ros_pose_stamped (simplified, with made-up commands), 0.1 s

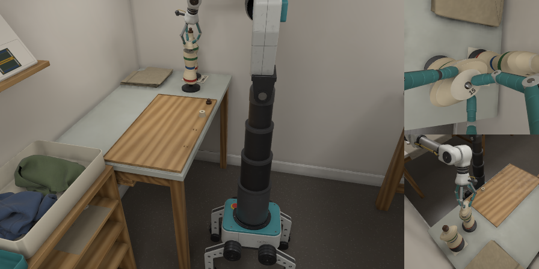R 435 -660 1108, 24 -38 -89, -53 -82 21, 30, tips 0 -29 198, 5 3 192, -25 15 199. Base. Camera 44 1159 1652, 15 -83 -55, -99 -16 -3
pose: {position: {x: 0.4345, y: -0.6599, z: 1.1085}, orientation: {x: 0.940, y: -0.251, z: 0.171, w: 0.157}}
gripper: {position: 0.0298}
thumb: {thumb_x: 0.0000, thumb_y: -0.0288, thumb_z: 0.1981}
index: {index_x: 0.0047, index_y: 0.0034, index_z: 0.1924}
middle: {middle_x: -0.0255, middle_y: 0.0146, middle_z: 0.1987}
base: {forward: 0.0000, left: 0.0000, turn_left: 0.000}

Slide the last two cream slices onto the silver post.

pose: {position: {x: 0.4357, y: -0.6604, z: 1.0908}, orientation: {x: 0.940, y: -0.251, z: 0.172, w: 0.156}}
gripper: {position: 0.0151}
thumb: {thumb_x: 0.0000, thumb_y: -0.0125, thumb_z: 0.1937}
index: {index_x: 0.0044, index_y: 0.0031, index_z: 0.1923}
middle: {middle_x: -0.0091, middle_y: -0.0080, middle_z: 0.1908}
base: {forward: 0.0000, left: 0.0001, turn_left: 0.000}
